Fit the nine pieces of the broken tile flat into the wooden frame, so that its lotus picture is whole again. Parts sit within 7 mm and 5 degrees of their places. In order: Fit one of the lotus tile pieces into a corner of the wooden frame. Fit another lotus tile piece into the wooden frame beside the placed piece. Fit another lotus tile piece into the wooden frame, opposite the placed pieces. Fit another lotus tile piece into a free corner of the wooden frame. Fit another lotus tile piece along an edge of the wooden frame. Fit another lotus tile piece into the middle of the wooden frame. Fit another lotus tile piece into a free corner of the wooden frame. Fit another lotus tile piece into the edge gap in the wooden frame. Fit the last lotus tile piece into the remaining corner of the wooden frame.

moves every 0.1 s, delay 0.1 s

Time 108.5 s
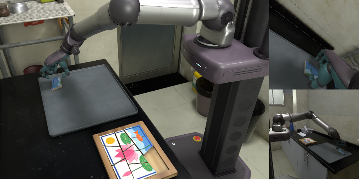C534 R411646489495600500404495471033t515514609i515580610m506544574r490541566l479539560e493556442

R496510507
R498504503500500497500
R500501501
hold
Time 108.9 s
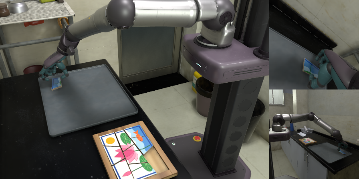C534 R410648491500600500404500471033t515514609i515580610m506544574r490541566l479539560e491559446

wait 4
R501499499
hold
hold
hold
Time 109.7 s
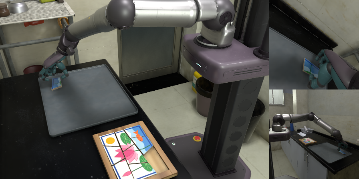C534 R410648490500600500404500471033t515514609i515580610m506544574r490541566l479539560e491559445

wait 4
R501505499500500501500
R501511498
R501516498
R501516498t500501499i500499500
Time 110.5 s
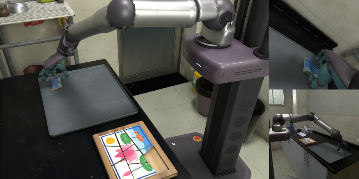C534 R410651490500600500404500471033t515514609i515580610m506544574r490541566l479539560e491560445

R501512499t500503499i500496499m500500499r500500499l500500499
R501507500t501502498i501498498m500500501r500499500l500501500
Rt500502500i500498500m500500499l500500499
Rt500504499i500497499m500500498r500500498l500501498
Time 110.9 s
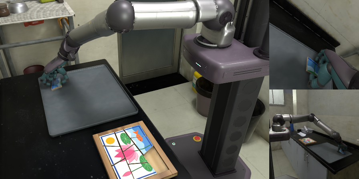C534 R410655490500600500404500471029t516516608i516577609m506544574r490540566l479539559e491562446

R501500500t500501500i500500499m500500501r500501500l501500500
Rt500502499i500498498m500500499r500501499l500500499
Rt500497500i500499499m500500502r500500501l500500501
Rt500502499i501494499m500500499r500500499
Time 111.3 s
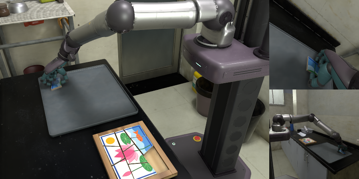C534 R410655490500600500404500471026t516518607i516576608m506544573r490541565l479539559e491562446

Rt501503499i501497500m500500501r500500501l500500501
Ri500499500
Rt501505498i500498499m500500499r500500499l500500499
Rt500504499i500497499m500500497r500500497l501500497
